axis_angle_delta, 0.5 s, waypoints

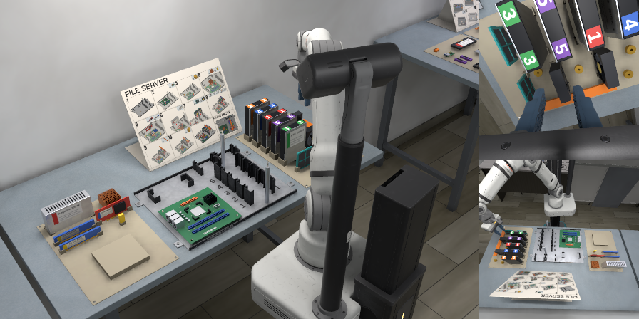R 486 -424 209, 0 0 -100, 93 -37 0, 34. Base. Camera -563 944 1208, 57 -57 -59, -71 -70 -1

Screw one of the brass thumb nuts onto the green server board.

position: -0.1 -8.8 1.9; rotation: 0.00 -0.01 1.00 14.6
base: 0.0 0.0 0.0
